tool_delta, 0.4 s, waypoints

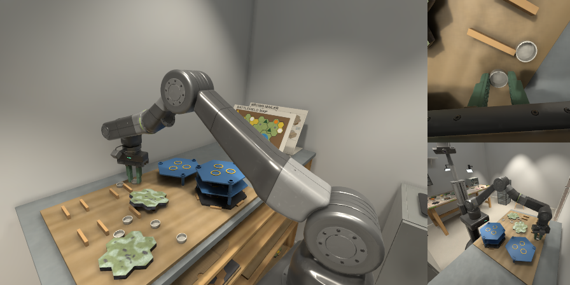R -304 427 741, 0 100 0, -98 0 20, 27. Base. Camera 458, 2 32 95, 100 -5 0

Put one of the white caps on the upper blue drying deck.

R499483435500500500498 B500500500
